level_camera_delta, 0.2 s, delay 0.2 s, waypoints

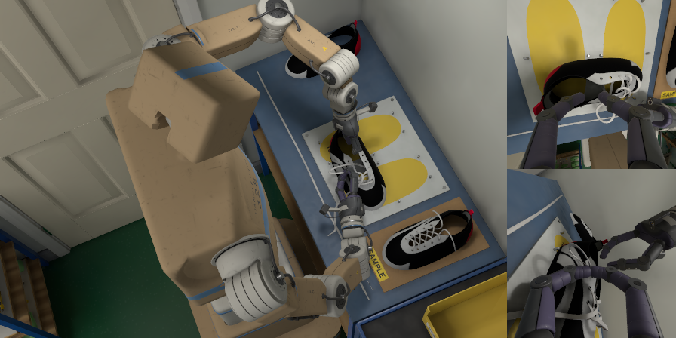R 60 1588 710, -5 1 100, 40 -91 3, 0, tips 0 -8 131, 0 4 132. L 81 1556 769, 13 98 -16, 36 -20 -91, 20, tips 0 19 146, 0 -18 146. Base. Camera 1660, -11 90 41, 99 12 0

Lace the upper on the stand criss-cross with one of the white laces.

R500500500t500506496i500490494 L501518500499499499501t500500500i500499500 B501500500
